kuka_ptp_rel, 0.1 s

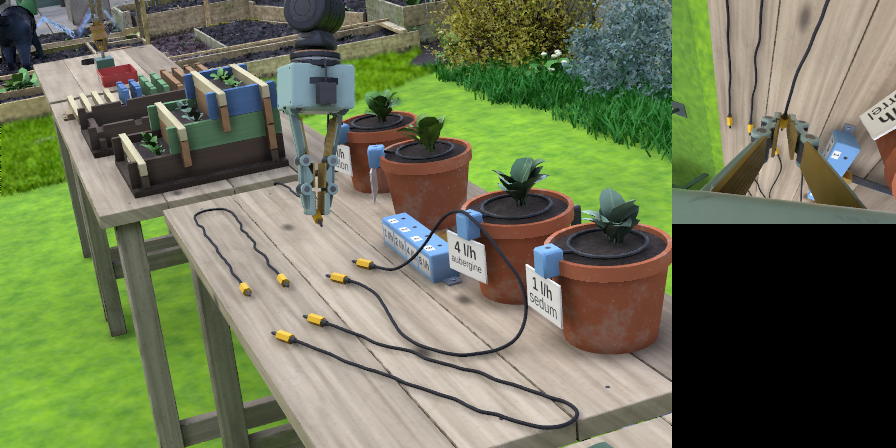R joints 12 56 92 39 30 40, 933 -83 94, 20 27 -94, -97 -5 -22, 13. Torso joints 247. Base. Camera 1407 1618 686, -27 -90 -34, -94 32 -12

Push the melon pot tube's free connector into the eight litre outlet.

PTP_REL {A1 -0.92, A2 -0.76, A3 1.56, A4 -1.58, A5 -2.43, A6 -1.30}
GRIP(0.0)
